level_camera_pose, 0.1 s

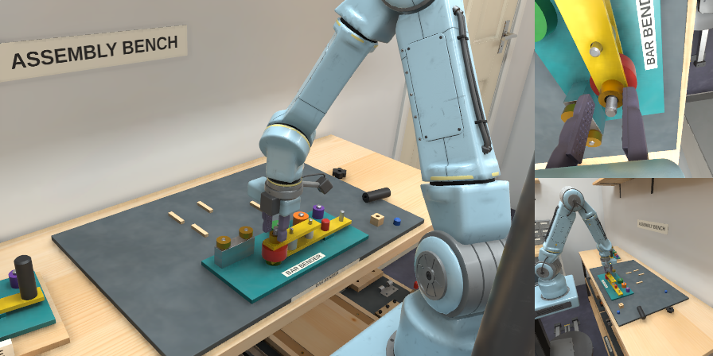R 53 527 828, 0 100 0, 68 0 -74, 30. Base. Camera 622, 2 44 90, 100 -5 0
R513632457500600500568500426030 B500500500

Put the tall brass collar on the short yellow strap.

R514625459500600500568500426030
